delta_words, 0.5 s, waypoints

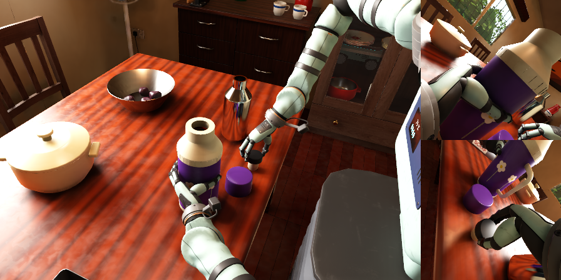R 163 621 707, 0 100 0, -94 0 -35, 42, tips 13 15 104, 17 71 107, 4 69 106. L -7 546 556, 42 -3 91, 91 0 -42, 81, tips 13 13 102, 19 -97 98, 4 -98 100. Base. Camera 674, 2 63 78, 100 -4 0

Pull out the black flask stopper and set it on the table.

R down 2 tipaway 0 open 1t500499500i500501500m500501500 L right 0 tipaway 0t498466504i499519505m499517502 B500500500
